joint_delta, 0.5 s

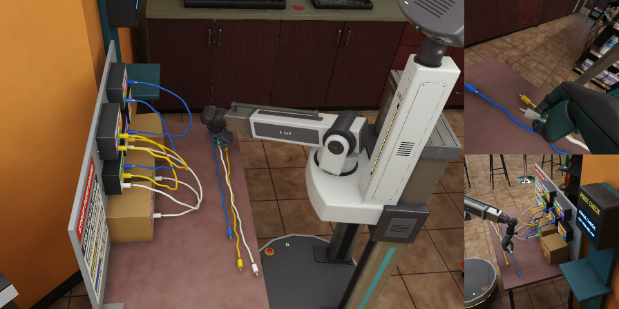R joints 27 74 85 -24 -85 149, 490 -324 842, 29 -17 -94, -94 -25 -24, 10, tips 16 35 122, 23 61 123, 6 59 123, -8 28 65, -16 30 56. Torso joints 707. Base. Camera 446 1151 2095, -1 -75 -66, -100 -4 6

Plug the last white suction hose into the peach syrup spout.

R581519517564660259490t502519492i499491498m499489495r500501497l500500501 B500500500
